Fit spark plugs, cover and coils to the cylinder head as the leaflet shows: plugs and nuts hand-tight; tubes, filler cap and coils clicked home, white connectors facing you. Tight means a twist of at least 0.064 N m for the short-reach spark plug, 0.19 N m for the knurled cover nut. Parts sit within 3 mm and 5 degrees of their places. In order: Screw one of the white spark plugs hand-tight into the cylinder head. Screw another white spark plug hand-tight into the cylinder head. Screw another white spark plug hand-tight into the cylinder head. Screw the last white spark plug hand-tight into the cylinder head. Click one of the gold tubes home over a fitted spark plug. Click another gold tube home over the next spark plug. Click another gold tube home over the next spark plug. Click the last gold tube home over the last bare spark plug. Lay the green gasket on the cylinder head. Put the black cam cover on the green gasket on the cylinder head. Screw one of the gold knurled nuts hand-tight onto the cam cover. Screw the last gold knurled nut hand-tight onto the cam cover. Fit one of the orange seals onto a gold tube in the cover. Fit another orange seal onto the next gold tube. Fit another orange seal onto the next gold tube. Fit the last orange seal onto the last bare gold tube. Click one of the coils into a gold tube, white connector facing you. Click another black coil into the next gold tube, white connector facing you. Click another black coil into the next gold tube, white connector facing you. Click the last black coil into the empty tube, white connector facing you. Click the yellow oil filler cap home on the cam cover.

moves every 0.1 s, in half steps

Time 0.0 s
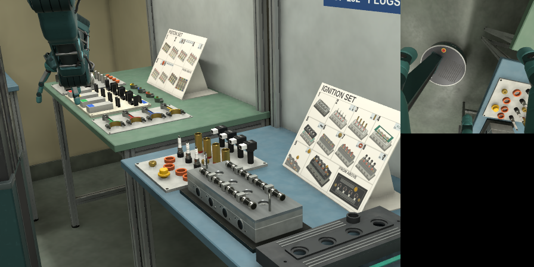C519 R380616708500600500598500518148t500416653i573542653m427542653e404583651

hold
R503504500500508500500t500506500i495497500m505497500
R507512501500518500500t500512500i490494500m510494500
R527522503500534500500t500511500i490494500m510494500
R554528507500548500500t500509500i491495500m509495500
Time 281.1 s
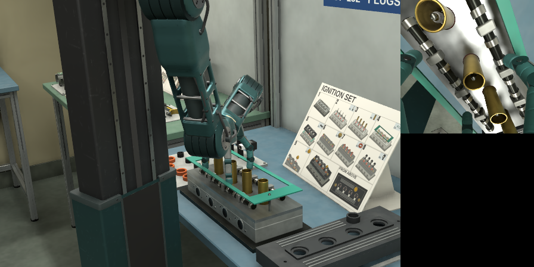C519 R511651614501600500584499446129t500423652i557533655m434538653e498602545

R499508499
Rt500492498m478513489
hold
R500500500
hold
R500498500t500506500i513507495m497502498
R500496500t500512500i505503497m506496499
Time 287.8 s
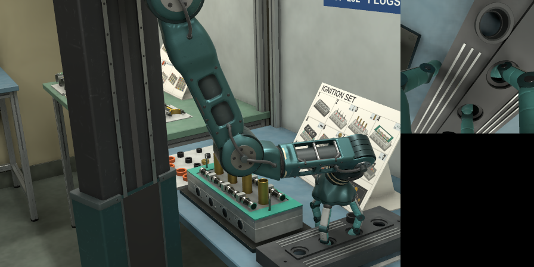C519 R569670551499600500546500411068t500451652i533519652m466520652e513602523

R500470500i487490495m512490496
R501458499500510500500i487489495m513490495
R504454496499528499500i488489495m513489495
R510458490499540499500i488489495m513489495
R518454484499546499500i488489495m512489495
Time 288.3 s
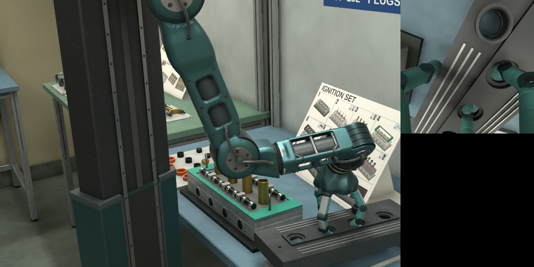C519 R570661550499600501531501405068t500451652i533519652m466520652e511603522

R523454478499548499500i488489495m512489495
R529458475499550499500i488489495m512489495
R530462473497550500500i488489496m512489496
R530460473497548500500i488488496m512489496
R529460472499548499500i488488496m512489496
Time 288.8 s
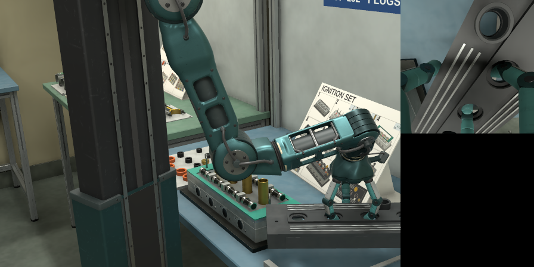C519 R578652543499600501487500401068t500451652i533519652m466520652e510603520

R529460472499548499500i488488495m512488495
R529460472497548500500i488488495m511488496
R529460472497548500500i488488495m511488496
R529460472497548500500i489488495m511488496
R532460472499550499500i489488495m511488495
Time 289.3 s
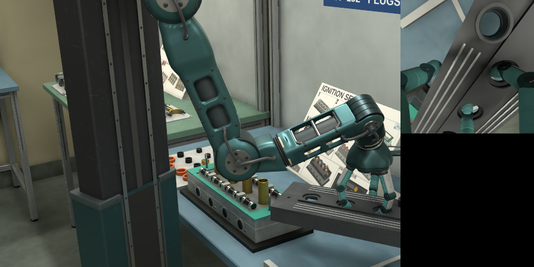C519 R585643536499600501446500416068t500451652i533519652m466520652e512603519

R530460473499548499500i489488495m511488495
R526460472497548500500i489488495m511488495
R523460475497546500500i489488496m511488496
R522462479497546500500i489488496m510488496
R515468487499538501500i490488496m510488496
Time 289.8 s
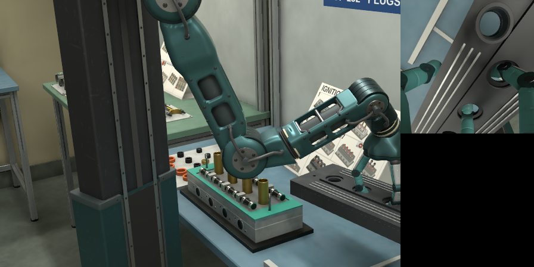C519 R593634529500600501416501446068t500451652i533519652m466520652e516601518

R508474491499528501500i490488495m510488496
R501482496499516501500i490488495m510488496
Ri490487495m510488496
Ri490488496m510488496
Ri490488496m510488496
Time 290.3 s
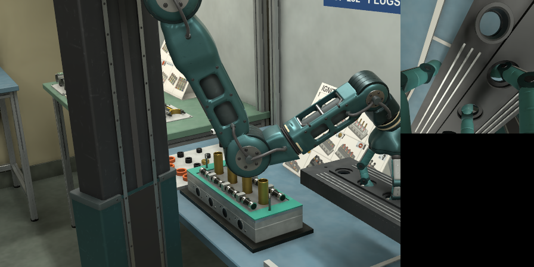C519 R594632528500600501409500459068t500451652i533519652m466520652e517601519

R500494500499500501500i490488496m510488496
Ri490487496m510488496
Ri491487496m510488496
Ri491487496m509488496
Ri491487496m509488496
R496496499499500501500i491487496m509487496
Ri491487496m509487496
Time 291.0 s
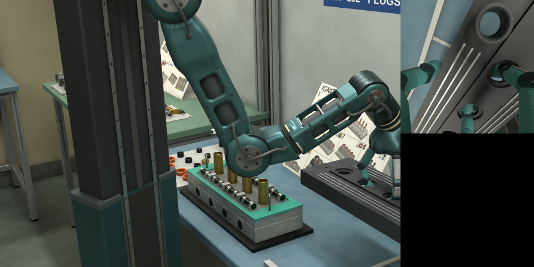C519 R594632528500600500409500459068t500451652i533519652m466520652e517601519

R496494499i491487496m509487496
Ri491487496m509487496
Ri491487496m509487496
Ri491487496m509487496 B499500499
Ri492487496m509487496 B494500491
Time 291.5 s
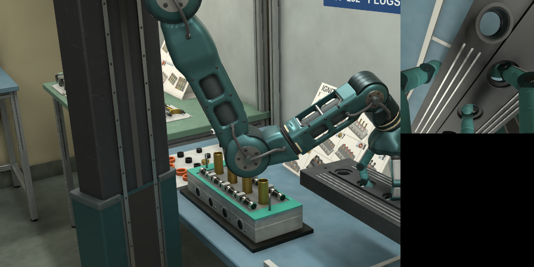C519 R594632528500600500409500459068t500451652i533519652m466520652e517601519

Ri492487496m508487496 B485500475
Ri492487496m508487496 B475501457
R492490500i492487496m508487496 B466502442
Ri492487496m508487496 B460502433
R493492502i492487496m508487496 B458503430
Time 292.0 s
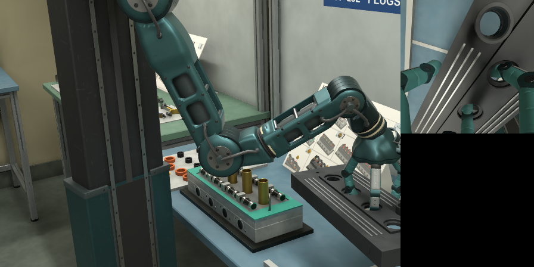C519 R580632517500600500403500476068t500451652i533519652m466520652e505601521

Ri492487496m508487496 B460503433
Ri492487496m508487496 B465502441
Ri492487496m508487496 B473501457
Ri492487496m508487496 B483501472
Ri492487496m508487496 B492500490
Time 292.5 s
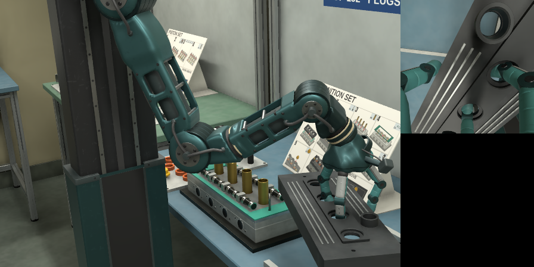C519 R566632510500600500400500493068t500451652i533519652m466520652e491601527

R503494500i492487496m508487496 B493500507
R503494500i492487496m508487496 B486500522
Ri492487496m508487496 B475500535
R495492512i492487496m508487496 B466499547
Ri492487496m508487496 B457498558
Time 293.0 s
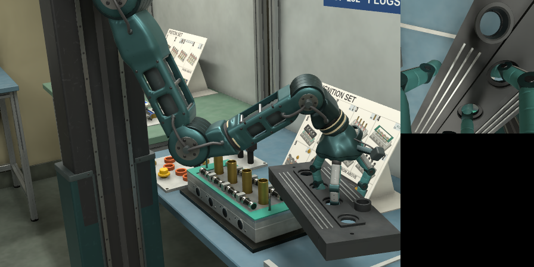C519 R565632532500600500402500482068t500451652i533519652m466520652e489601539

Ri492487496m508487496 B451497566
R496490504i492487496m508487496 B445497572
Ri492487496m508487496 B442496576
R497492497i492487496m508487496 B440496580
Ri492487496m508487496 B440496581
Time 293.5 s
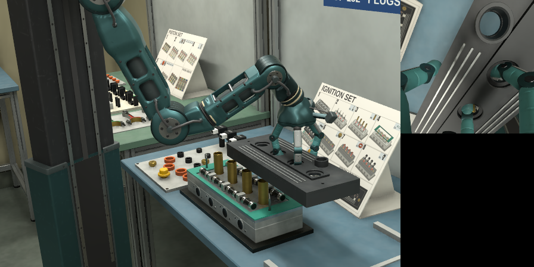C519 R550632587500600500410500456068t500451652i533519652m466520652e476601572

Ri492487496m508487496 B441496578
Ri492487496m508487496 B444496574
Ri492487496m508487496 B449497568
Ri492487496m508487496 B455497559
Ri492487496m508487496 B462498550
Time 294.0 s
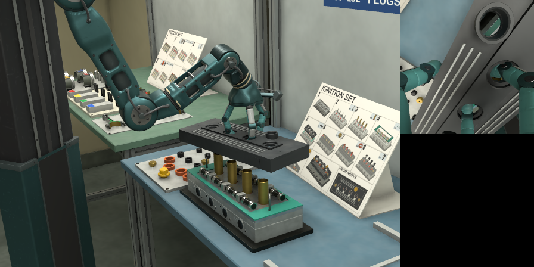C519 R523632633500600500424500435068t500451652i533519652m466520652e454601600

Ri492487496m508487496 B470498538
R503494494i492487496m508487496 B480499525
Ri492487496m508487496 B490499512
R504496493500500503500i492487496m508487496
R505496494i492487496m508487496
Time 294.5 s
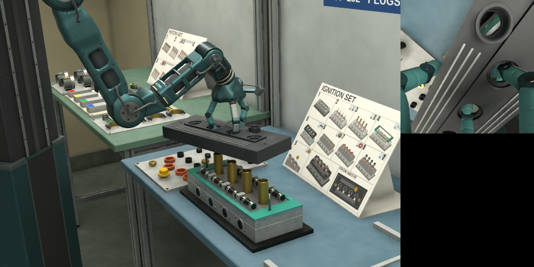C519 R514632642500600500428500431068t500451652i533519652m466520652e446601608

Ri492487496m508487496
Ri492487496m508487496
Ri492487496m508487496
Ri492487496m508487496
Ri492487496m508487496
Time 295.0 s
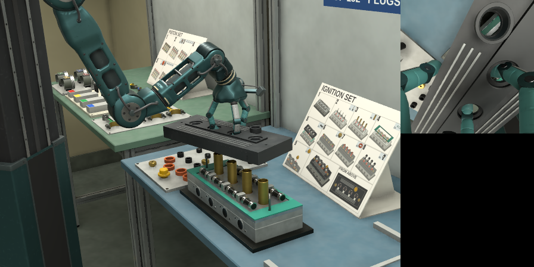C519 R515632642500600500428500431068t500451652i533519652m466520652e446601608

Ri492487496m508487496
Ri492487496m508487496
Ri492487496m508487496
R498494496499502501500i492487496m508487496
R501494487499506501500i492487496m508487496
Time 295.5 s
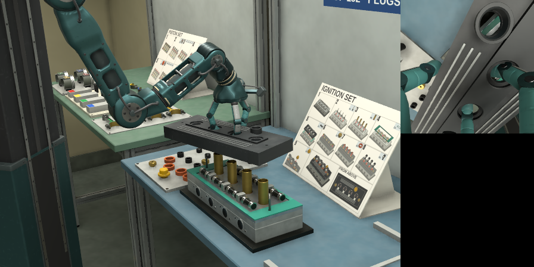C519 R515632642499600500427500431068t500451652i533519652m466520652e446601608

R506498470499512501500i492487496m508487496
R514500447500516500500i492487496m508487496
R521500427500518500500i492487496m508487496
R525500414499520501500i492487496m508487496
R524502413499522501500i492487496m508487496
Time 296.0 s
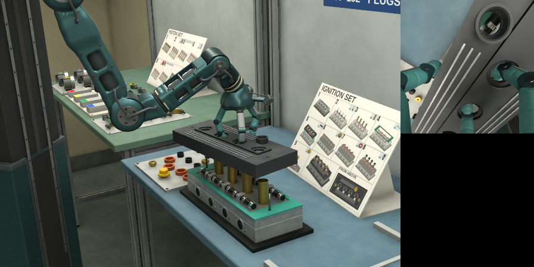C519 R520634625499600501418500443068t500451652i533519652m466520652e446602603

R522502417497520500500i492487496m508487496
R519502430497518500500i492487496m508487496
R513504454499514501500i492487496m508487496
R505508477499508501500i492487496m508487496
Ri492487496m508487496
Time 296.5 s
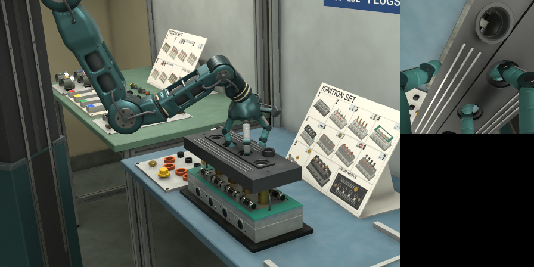C519 R524637612500600501411500454068t500451652i533519652m466520652e446602599

Ri492487496m508487496
R497492500i492487496m508487496
Ri492487496m508487496
R499496499i492487496m508487496
R500504500499502501500i492487496m508487496
R503510500i492487496m508487496
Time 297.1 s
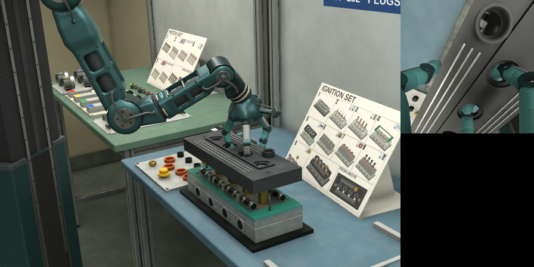C519 R524637612500600500411500454068t500451652i533519652m466520652e446602599

R501512501i492487496m508487496
R500512500i492487496m508487496
R497512500i492487496m508487496
R499508499i492487496m508487496
Ri492487496m508487496
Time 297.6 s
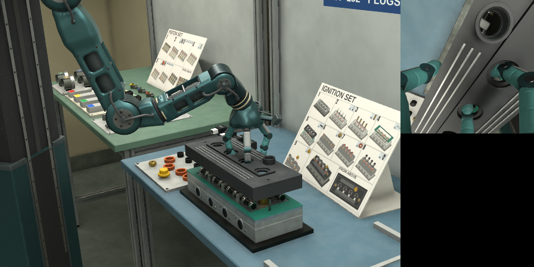C519 R524642612500600500411500455068t500451652i533519652m466520652e445602599

Ri492487496m508487496
R499494501i492487496m508487496
Ri492487496m508487496
R499494501501500501500i492487496m508487496
Ri492487496m508487496
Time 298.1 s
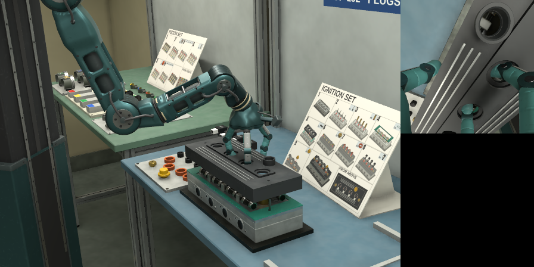C519 R524643612500600501411500455068t500451652i533519652m466520652e445602599

Ri492487496m508487496
R500494500499498501500i492487496m508487496
Ri492487496m508487496
Ri492487496m508487496
Ri492487496m508487496
Ri492487496m508487496
Ri492487496m508487496
R499492499i492487496m508487496
Ri492487496m508487496
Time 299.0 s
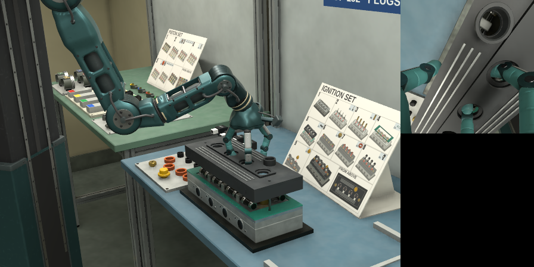C519 R524643612500600501411500454068t500451652i533519652m466520652e445602599

R497492497i492487496m508487496
R499492499i492487496m508487496
Ri492487496m508487496
Ri492487496m508487496
R499500499500502500500t500513499i491491497m509491497
R499498499t500506500i497495499m503495499
Rt500499500i501500500m499500500
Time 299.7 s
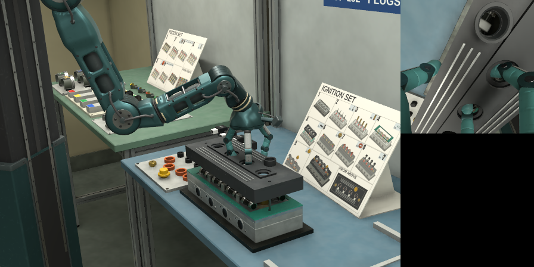C519 R524643612500600501411501455069t500450653i533519652m466520652e445602599

hold
Rt500499500i501501500m499501500
R500496500500500500500t500499500i501501500m499501500
Ri503502500m496502500
Rt500501500i506503500m495503500
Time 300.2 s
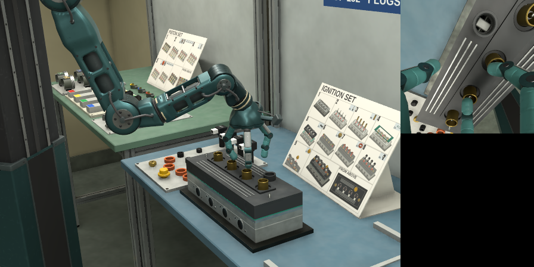C519 R524642612501600501411501454075t500448652i536521652m463521652e445602599

Rt500502500m495503500
Rt500503500
hold
R499498499t500502500
hold
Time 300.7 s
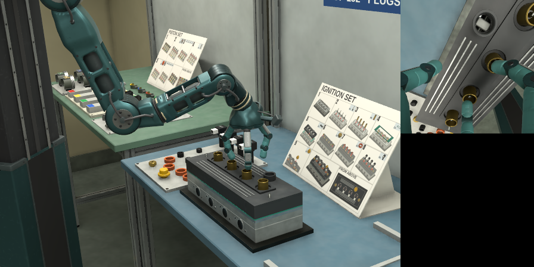C519 R524642612500600501411501454080t500451652i541524652m458524652e445602599

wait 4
R501500501
hold
hold
hold
R499480501500496500500
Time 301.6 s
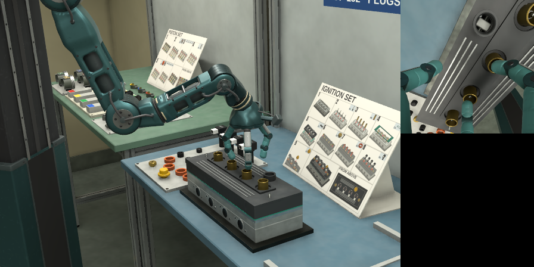C519 R524642612500600501411501454079t500452652i541524652m458524652e445602599

R493464507500490500500t500503500i498499500m502499500
R474468531499474499500t500508500i493496500m507496500
R451486558497456500500t500512500i490494500m510494500
R431496580497450500500t500512500i490494500m510494500
R420498592497454500500t500512500i490494500m510494500
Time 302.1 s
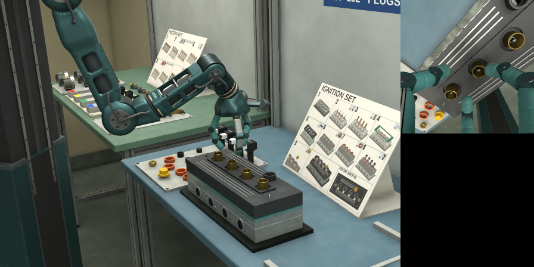C519 R514636625501600499429500429055t500465653i531518652m468518653e442603601

R417500595499456501500t500502499i497498499m503498499
R417502595499458501500t500506498i491495497m509495497
R416510594501458501500t500503500i497498500m503498500
R416516594501460501500t500503500i497498500m503498500
R417526592501460501500t500507499i492496498m508495498
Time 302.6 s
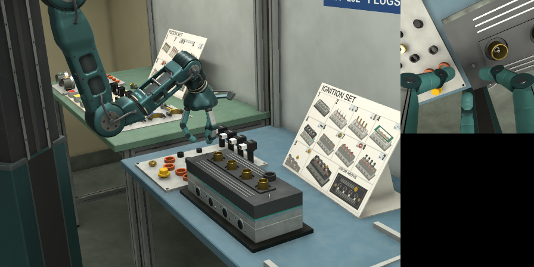C519 R492638650502600498460499408040t500472652i524514652m475514652e432605604

R418532591501460501500t500499500i500500501m500500501
R418538588502462504500t500504499i495497499m505497499
R420540586503462503500t500497501i504502502m496502502
R418542588503462503500
R418542588503462503500
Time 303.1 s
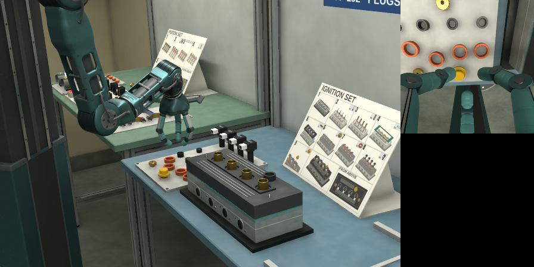C519 R471649673500600499495499400038t500472652i523513652m476514652e427606607

R418542588503460503500
R420544586503460503500
R422546581501460501500
R432544573503462500500
R452536551503468500500
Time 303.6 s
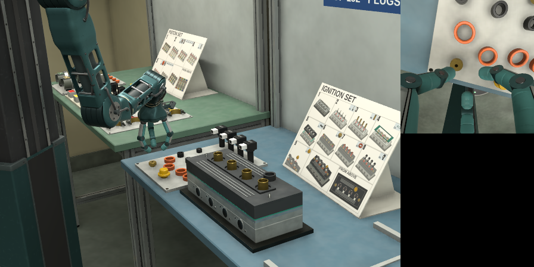C519 R451660694500600499530499404040t500472652i524514653m476514653e427604617

R471526531501476501500
R488512513501488501500
R496504504
hold
hold
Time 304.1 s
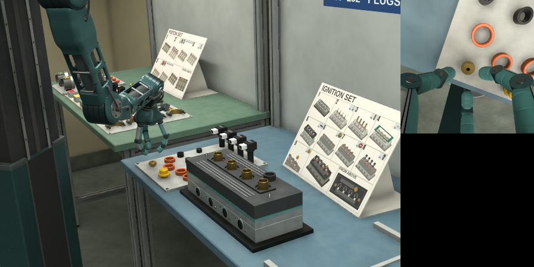C519 R449662696500600500537500407040t500472652i524514653m476514653e428603620

R503514500
R501528499
R501540499
R501544499t500502500i497499500m503498500
R501540499t500504500i496497500m505497500
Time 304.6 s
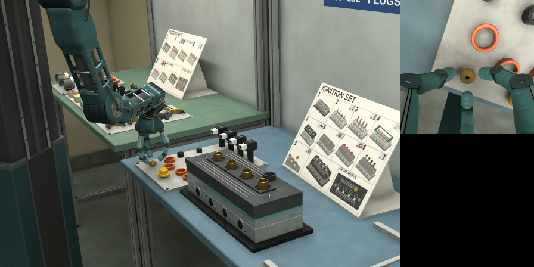C519 R449671696500600500537500407037t500473652i523513653m477513653e428603621

R501530499
R501516499t500504501i495497500m505497500
R499506499t500504501i495497500m505497500
Rt500505500i495497500m505497500
Rt500506500i495497500m505497500
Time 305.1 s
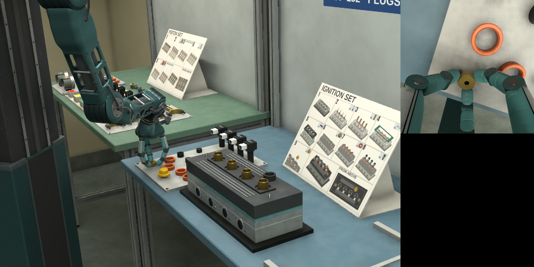C519 R449674696500600500537500407023t500479653i517510653m483510653e428603621

Rt500506500i499500500m501500500
Rt500506497i492495496m508495496
R501498499t500511494i484491491m516491491
R504480496t500516491i478487486m522487486
R510456490500504500500i479488487
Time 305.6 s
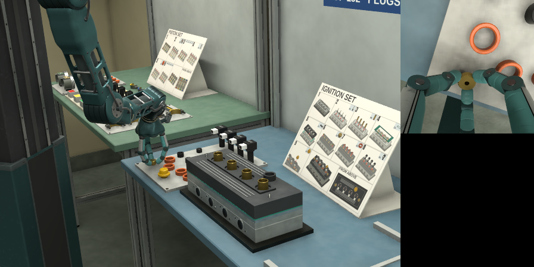C519 R450671695500600500537500407020t500481652i515509652m485509652e428603620

R527438465503510500500
R549432439503512500500
R564436417500514500500i480489488
R570442410499514499500
R572448405499512499500
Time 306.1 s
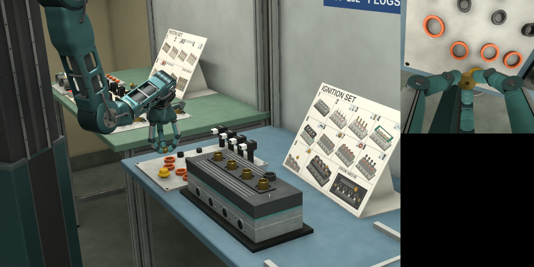C519 R464655677500600502526502403019t500482652i515509652m485509652e427605609

R572450405499512499500
R572450405500512497500
R572452405498512496500
R573456404497512497500
R574460403497512497500
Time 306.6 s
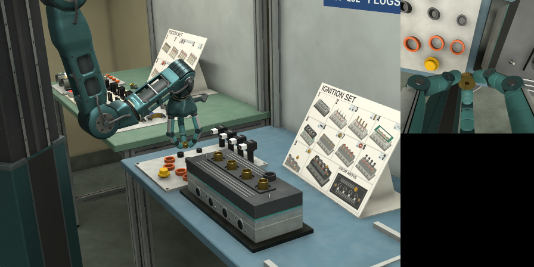C519 R482643652502600502515502401019t500482652i515509652m485509652e428606603

R576466401498514496500
R577472400498514496500
R576478398498512496500
R578484398497512494500
R578488398497514494500
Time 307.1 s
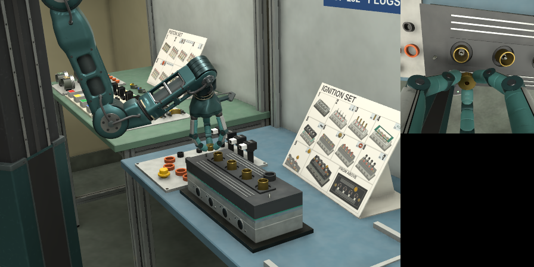C519 R501637626507600501504501400019t500482652i515509652m485509652e436605600

R580490397497514494500
R580492397497512494500
R578496398497510494500
R577498397498508496500i479489488m521489488
R574500394498506496500
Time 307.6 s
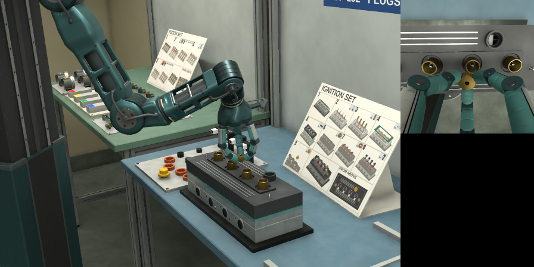C519 R521636599510599500494500400019t500482652i515509652m485509652e450600592

R570502393499500499500
R565504392499494501500i479489488m521489488
R553514399497484509500i479489488m521489488
R538524409498474511500i479490488m521489488
R522526436499472513500i479490488m521489488
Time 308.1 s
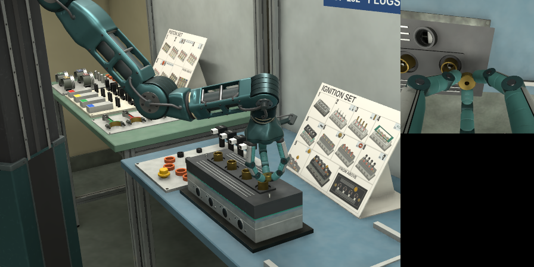C519 R534640573504600500507500400019t500482652i515509652m485509652e469587579

R506520462500476511500i479490488m521489488
R498512485499486507500i479490488m521489488
Ri479490488m521489488
Ri479490488m521489488
Ri479490488m521489488
